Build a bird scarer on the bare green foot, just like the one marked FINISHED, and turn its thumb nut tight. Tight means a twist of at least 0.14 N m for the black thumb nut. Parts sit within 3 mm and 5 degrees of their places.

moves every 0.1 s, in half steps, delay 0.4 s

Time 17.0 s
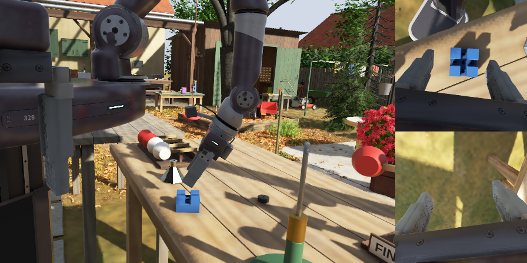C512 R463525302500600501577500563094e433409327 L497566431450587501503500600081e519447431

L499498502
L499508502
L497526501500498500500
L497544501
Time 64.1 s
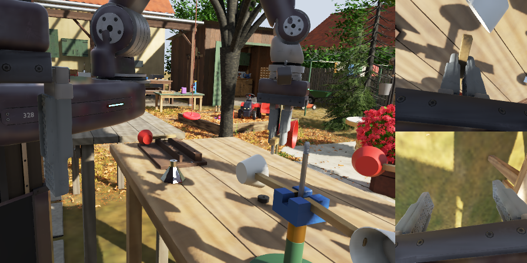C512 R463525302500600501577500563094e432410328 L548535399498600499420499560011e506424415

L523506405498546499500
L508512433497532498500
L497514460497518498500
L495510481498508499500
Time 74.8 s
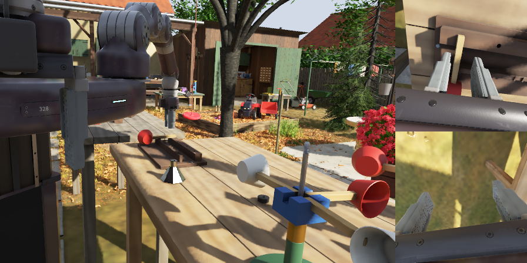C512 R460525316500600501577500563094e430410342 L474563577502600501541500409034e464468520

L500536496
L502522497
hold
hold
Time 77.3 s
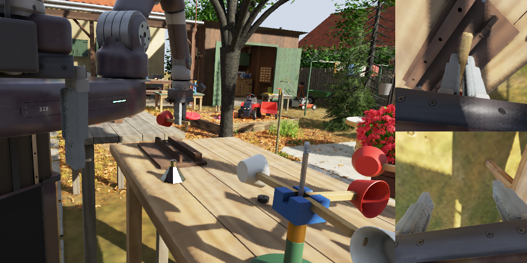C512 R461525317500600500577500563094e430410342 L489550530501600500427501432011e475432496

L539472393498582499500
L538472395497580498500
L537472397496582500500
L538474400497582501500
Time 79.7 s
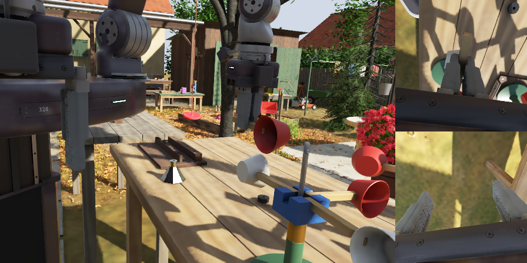C512 R461525316500600501577500563094e430410342 L526528400499600503596500530011e490418420

L494510412498582499500
L494514416497580501500
L495516424497578501500
L498518435497572501500
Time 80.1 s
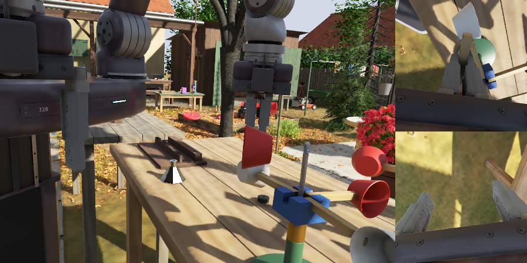C512 R461525316500600501577500563094e430410342 L526529379500600503596500471011e491423409

L502520448497562501500
L507520467498544499500
L512518484498526499500
L507510495498512499500
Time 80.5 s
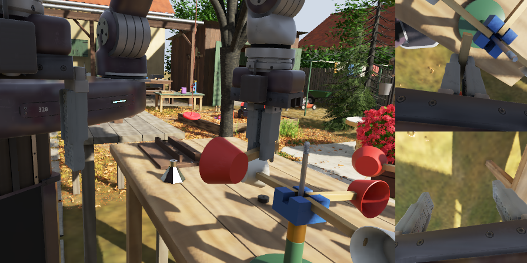C512 R461525316500600501577500563094e430410342 L525533361502600502559501419011e492429399

L503502499498504499500
hold
hold
hold
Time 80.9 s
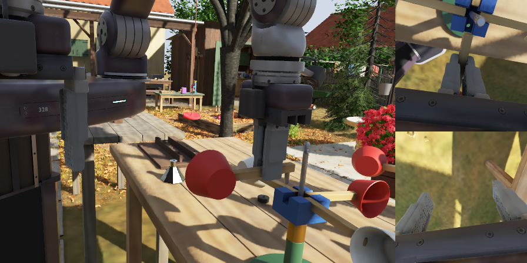C512 R461525316500600501577500563094e430410342 L526537356502600502539501408011e493433395

hold
L499500506
L498500508
L497498505
hold
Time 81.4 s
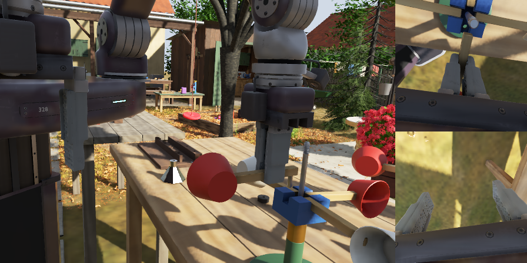C512 R461525316500600501577500563094e430410342 L527537355502600501539500408011e493433395

hold
L502504501499500502500
L503510502498502503500
L505516503498502503500
L505516503
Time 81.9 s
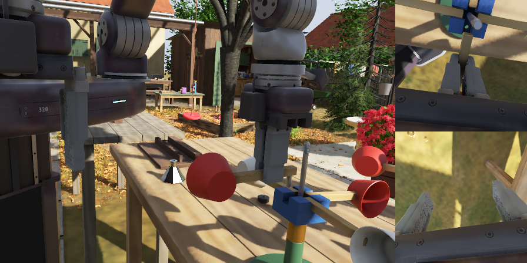C512 R461525316500600501577500563094e430410342 L526537356502600501539500408011e493433396

L503516502499500502500
L501514503
L499510502
L499508502
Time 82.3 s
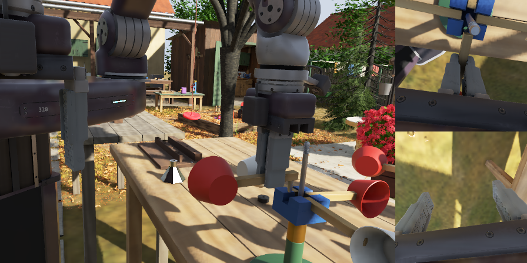C512 R461525316500600501577500563094e430410342 L527540356500600500538500407011e495435395

L499510502
L498510503
hold
hold
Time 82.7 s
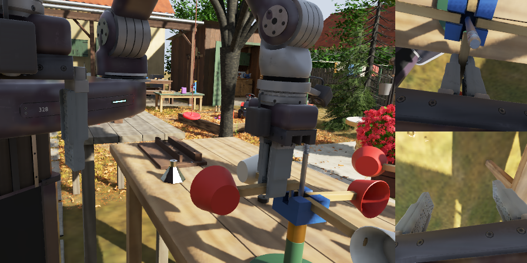C512 R461525316500600501577500563094e430410342 L528543356500600500538500408011e496437394

L498496503
L498490503
L499484502
L496482503
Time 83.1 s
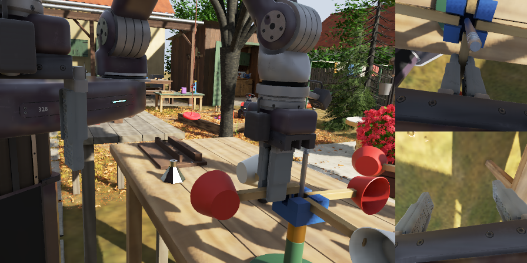C512 R460525316500600501577500563094e430410342 L528544356501600500538500407011e496438394

hold
hold
hold
L502500501
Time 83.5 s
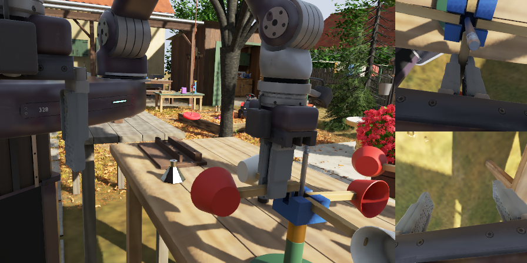C512 R461525316500600501577500563094e430410342 L528542356500600500538500408011e496436395

L501502503
L499504502
L499504502
L499506502
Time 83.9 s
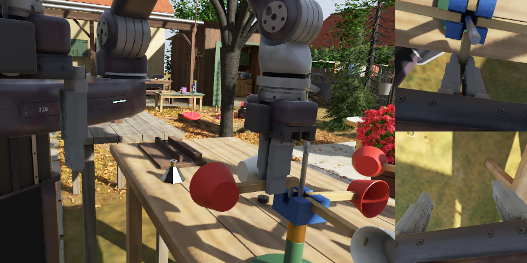C512 R461525316500600501577500563094e430410342 L528541356500600500538500407011e496436395

L498510503
L498510503
L498508503
L499504502
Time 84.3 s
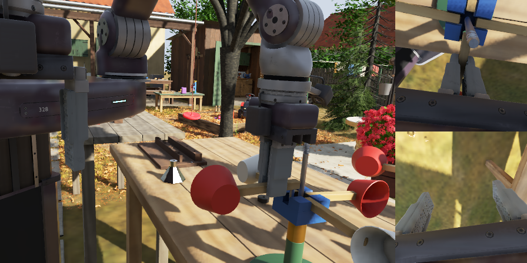C512 R461525316500600501577500563094e430410342 L528542356500600500538500407011e496437394

hold
hold
hold
L497508501
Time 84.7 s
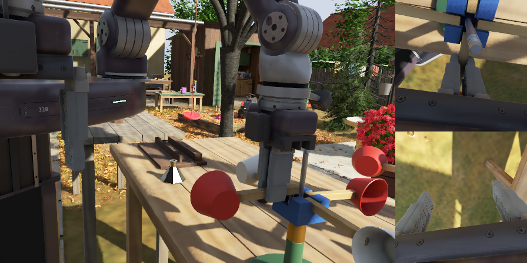C512 R461525316500600501577500563094e430410342 L528545356500600500538500408011e497438394

L497516501
L499520502
L499516502
L499508502
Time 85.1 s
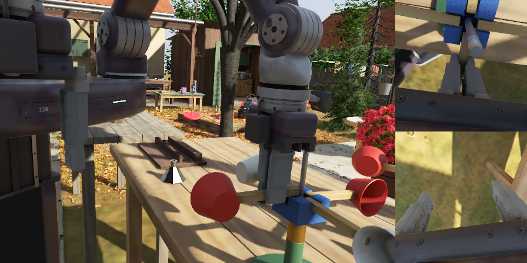C512 R461525316500600501577500563094e430410342 L528546356500600500538500408011e497439394

hold
hold
L499500502500500500519
L499498502
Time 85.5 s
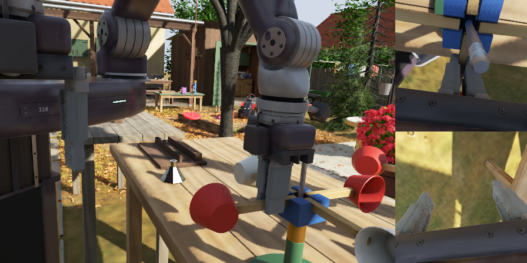C512 R461525316500600501577500563094e430410342 L528549356500600500538500408011e498441393

L499496502
L499490502
L499472502
L498452503
L496446507500496500500
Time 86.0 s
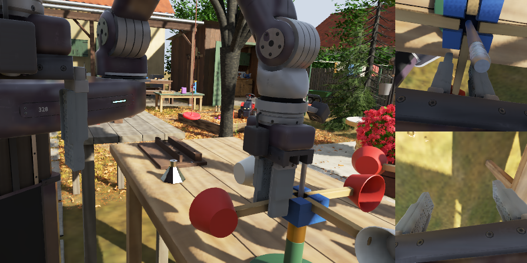C512 R461525316500600501577500563094e430410342 L528549356500600500538500408030e498441393

L493452517500490500500
L489462540501478498500
L481472567505464496500
L472480595507448492500
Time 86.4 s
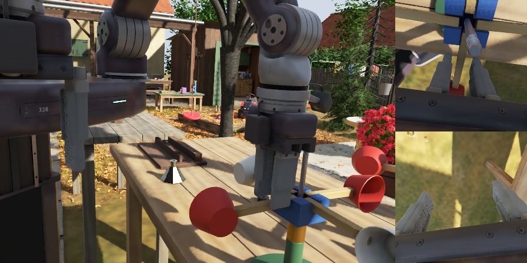C512 R461525316500600501577500563094e430410342 L528542356500600500538500408030e495436395

L466484614510436490500
L462492625513432489500
L463500628518430489500
L463508628519430490500
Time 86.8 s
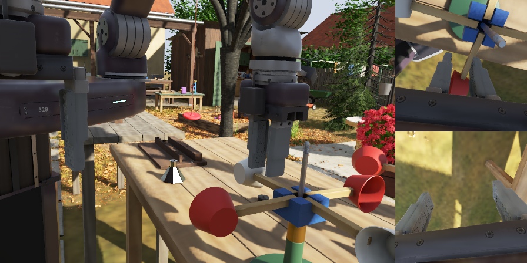C512 R461525316500600501577500563094e430410342 L525535366503600502556500417030e491426403

L461516627521430491500
L459522626521432496500
L460526624522432498500
L458530623522432501500
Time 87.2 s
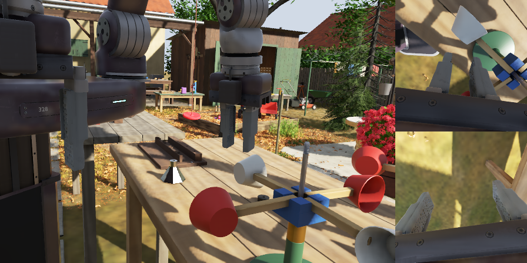C512 R460525316500600501577500563094e430410342 L517534392507599513589500455030e486420413

L456532624521434503516
L455532621520434505500
L451532620518434505500
L451532617517434507500
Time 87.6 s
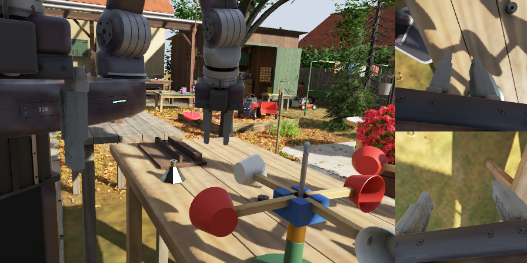C512 R461525316500600501577500563094e430410342 L508540421496595530599501510030e489421419

L451530617514434508500
L450532614512434507500
L450532610509436508500
L453530600506442506500
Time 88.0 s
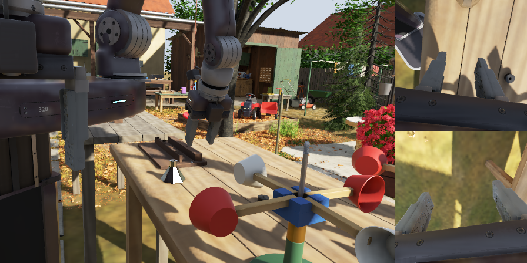C512 R461525316500600501577500563094e430410342 L500546443479592534586501550046e498428431

L458528587505450503500
L468522565503462502500
L478512543503474502500
L488504521
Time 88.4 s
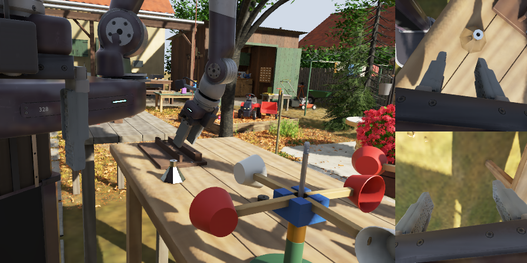C512 R461525316500600501577500563094e430410342 L490553467459588525553501585046e504435454

L496502507503496499500
hold
hold
hold
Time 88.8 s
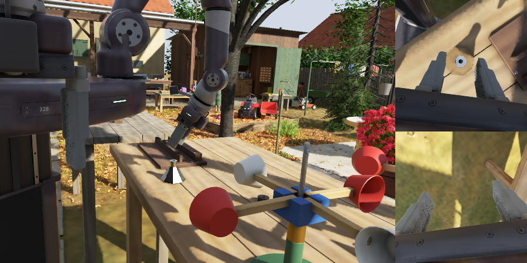C512 R461525317500600501577500563094e430410342 L484557480452587514530501595046e503439467

hold
L498498499
L499498497
hold
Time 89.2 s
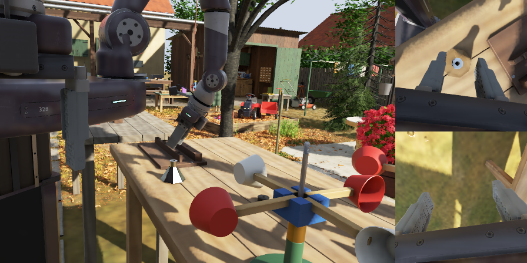C512 R461525316500600501577500563094e430410342 L485558480452587515529500596046e502439467

hold
hold
L497518498
L497538496500498500500
L499554497
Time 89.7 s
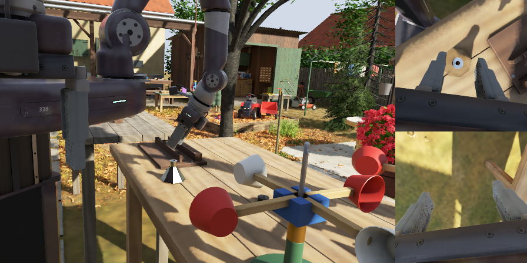C512 R461525316500600501577500563094e430410342 L485558479452587515529500596046e503439466

L498558499
L498550499
L498534499
L498516499
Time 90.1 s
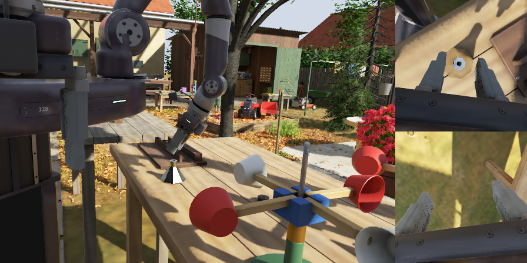C512 R461525316500600501577500563094e430410342 L484565479452587514528500596046e506446468

L498504499
hold
hold
L498498499500500500460
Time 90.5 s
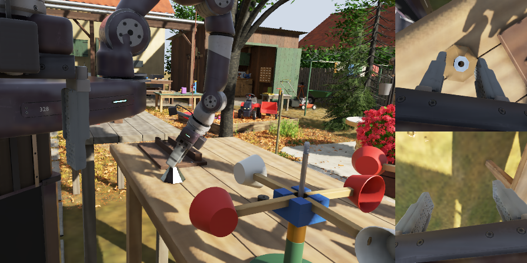C512 R461525317500600501577500563094e430410342 L484573479452587514528500596046e508454469

L498496499500500500460
L499476497500502500471
L503454490500508500500
L514436471500524500500
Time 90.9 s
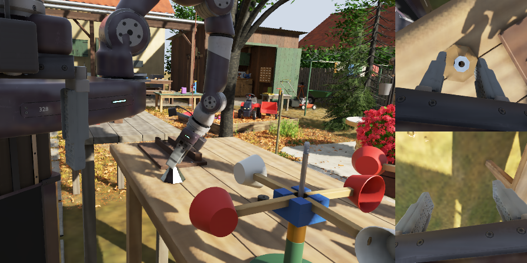C512 R461525316500600501577500563094e430410342 L484573479452587514529500596029e508454469

L526428450500540500500
L537422429500556500500
L544424413499566502500
L546426406499570502500
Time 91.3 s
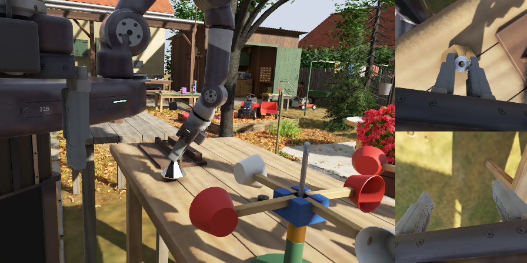C512 R461525317500600501577500563094e430410342 L487563475455587520540500592021e507446463

L545430404497572501500
L544432401497574501500
L543434398499576502500
L542438395499578502500
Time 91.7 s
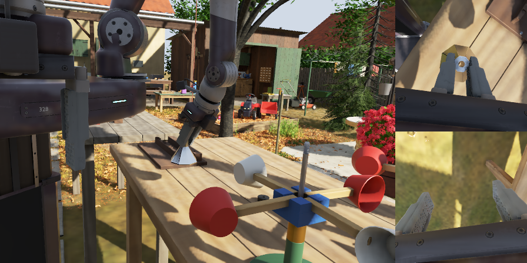C512 R461525316499600501577500563094e430410342 L495549459467586538574499567021e502431438

L543440394499580502500
L543444391499580502500
L542448388499578502500
L541450386499580502500
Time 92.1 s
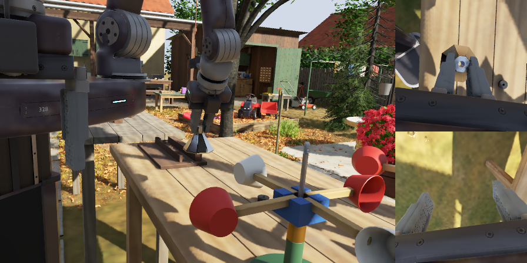C512 R461525316500600501577500563094e430410342 L505535437492586550599499517021e488421422

L539452382499580502500
L538454379497580501500
L537458376497580501500
L535460375498582499500
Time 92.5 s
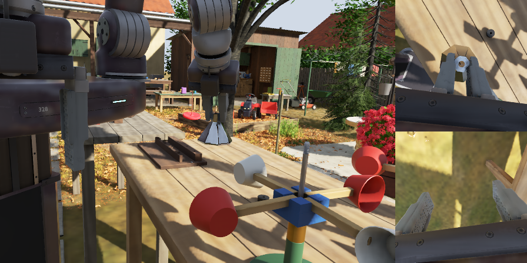C512 R461525316500600501577500563094e430410342 L513523413520586546591500459021e478416415

L534464374498580499500
L530468381498576499500
L525470395498568499500
L519478421497552501500
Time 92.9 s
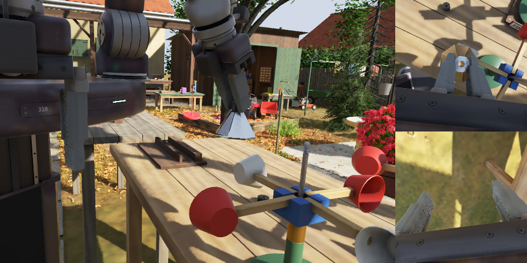C512 R461525316500600501577500563094e430410342 L521514387542587527553501415021e473414412

L511484447497536501500
L506490473498518499500
hold
L500498500500502500500
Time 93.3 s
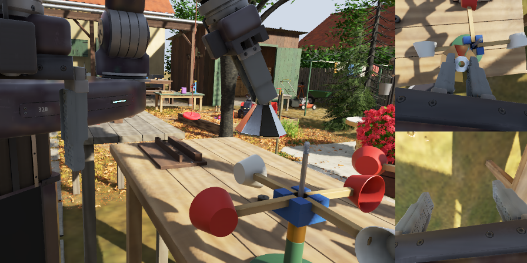C512 R461525316500600501577500563094e430410342 L526509365549587505509500400021e473414409

hold
hold
hold
hold
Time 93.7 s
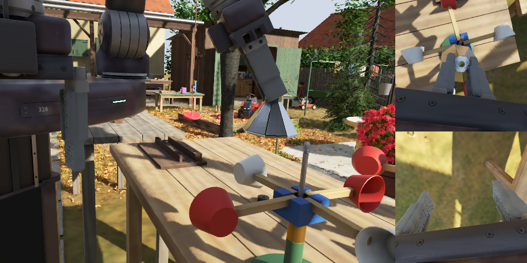C512 R461525316500600501577500563094e430410342 L527508362549587500500500400021e473414409

L498498503
L497498505
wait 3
L515498502
L533500502
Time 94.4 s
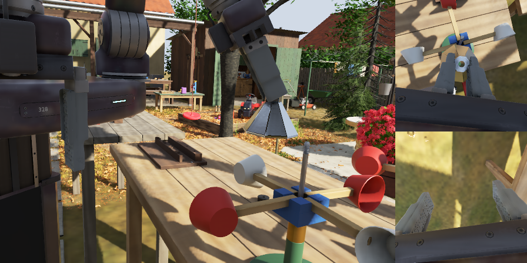C512 R461525316500600501577500563094e430410342 L527508362549587500500500400021e473414409

L547500501
L554502502499500497500
L546504503
L532504504
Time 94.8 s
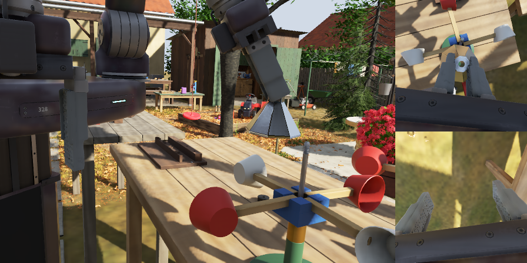C512 R460525316500600501577500563094e430410342 L530508362549587500500500400021e475415408

L517502503
L506502501
L501506503
L499510502
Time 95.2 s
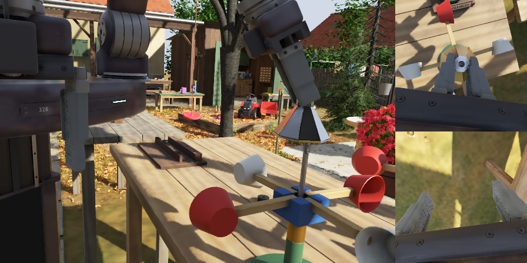C512 R461525316500600501577500563094e430410342 L541509362550587500500500400021e480417407

L499512502
L499510502
hold
hold
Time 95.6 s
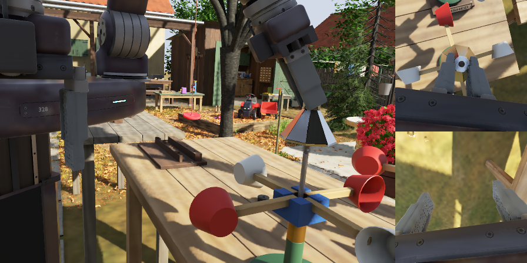C512 R460525316500600501577500563094e430410342 L541511362550587500500500400021e481418406

hold
hold
L499512502
L499528502
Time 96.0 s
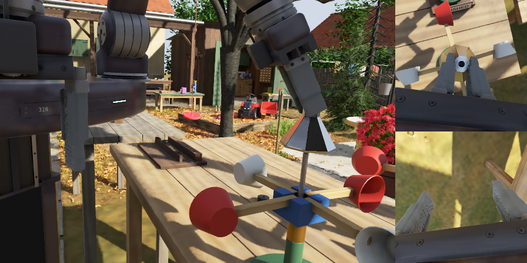C512 R461525316500600501577500563094e430410342 L541512362550587500500500400021e481419405

L498538503
L498544503
L498542503
L498538503
L497530501
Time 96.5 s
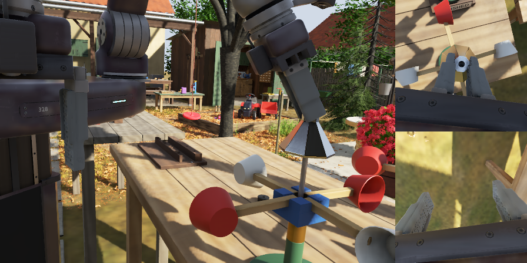C512 R461525316500600501577500563094e430410342 L541517362550587500500500400021e483421403

L499524502
L498520503
L498518503
L499516502
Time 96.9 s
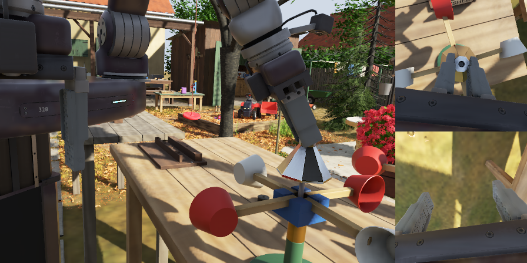C512 R461525316500600501577500563094e430410342 L541525362550587500500500400021e485426400

L499514502501500498500
hold
hold
L498502503
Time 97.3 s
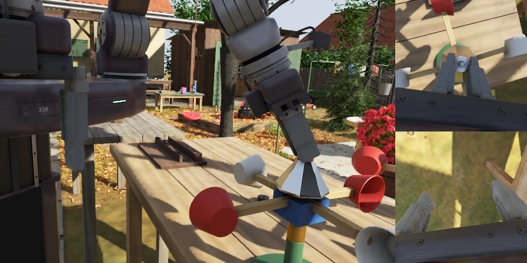C512 R461525316500600501577500563094e430410342 L541530362550587500500500400021e486428399

hold
hold
L499500502500500500518
L499498502
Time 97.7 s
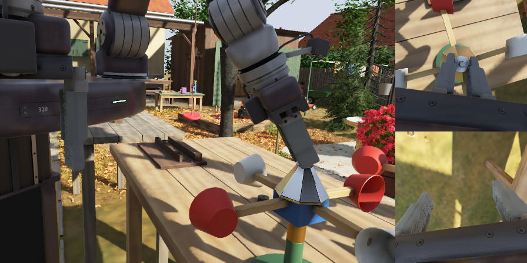C512 R461525316500600501577500563094e430410342 L541531362551586500500500400021e486429398

hold
L496492503
L485474503
L472456505500496500500
L465456513499484502500
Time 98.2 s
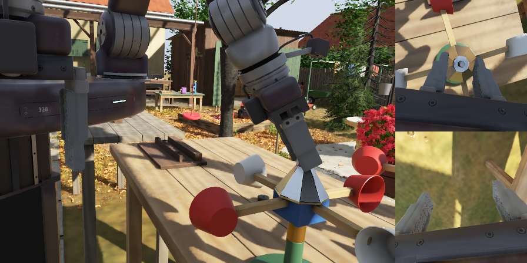C512 R461525316500600501577500563094e430410342 L541531362551586500500500400039e486429398

L463466525500468504500
L467480543499450506500
L470490561498434508500
L478502580496424511500
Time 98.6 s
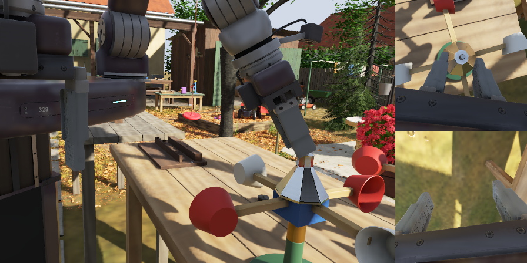C512 R460525316500600501577500563094e430410342 L536525363550586502505500400039e482424401

L487512589492420514500
L497522595489420515500
L502528595488420514500
L505532590486420513500
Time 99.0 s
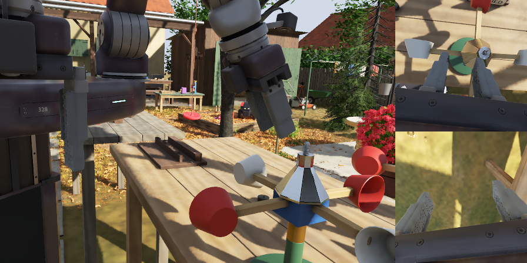C512 R461525316500600501577500563094e430410342 L531522374540589521547499412039e481422403

L506536584483420509500
L508540580484420505500
L508542576485422503500
L508546571484422500500
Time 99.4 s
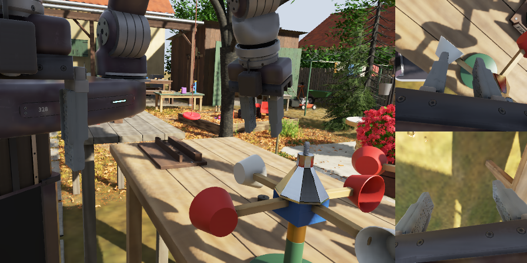C512 R461525316500600501577500563094e430410342 L531528393515595528588500453039e489422409

L512550569483422497514
L516554566485422494500
L519558568488422493500
L521560569489422491500
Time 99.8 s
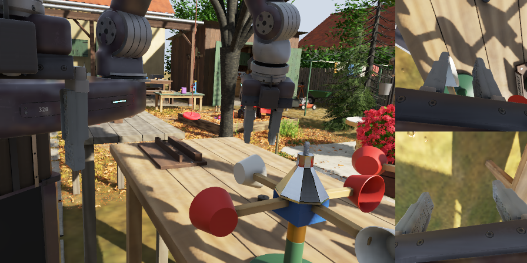C512 R461525316500600501577500563094e430410342 L533538409498598519599500511039e499426418

L524562568491422491500
L524562568494422490500
L522562567497422489500
L518558563498426492500
